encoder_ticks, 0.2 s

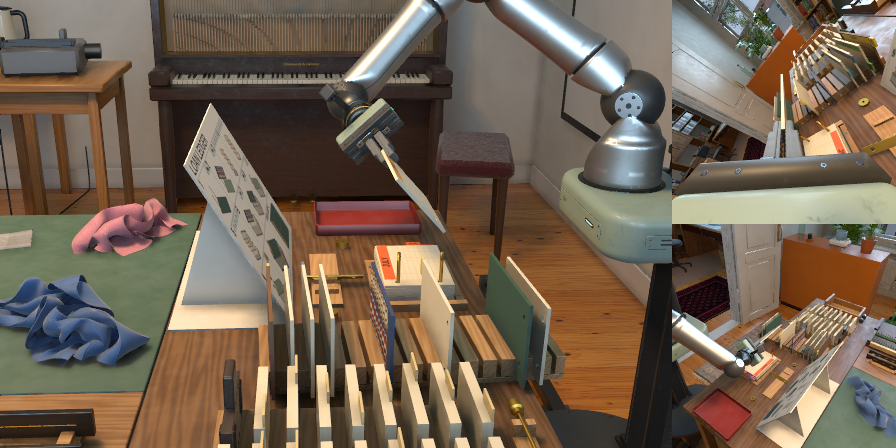R joints 30 51 39 97 47 71 94, 530 185 219, -25 94 -24, 74 2 -67, 4. Torso joints 525. Base. Camera 689 1434 575, -5 -93 -35, -100 6 1
2391,2623,2495,3154,2580,2857,3112,4,525,0,0,2048

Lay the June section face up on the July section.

2382,2655,2469,3133,2576,2897,3190,0,525,0,0,2048
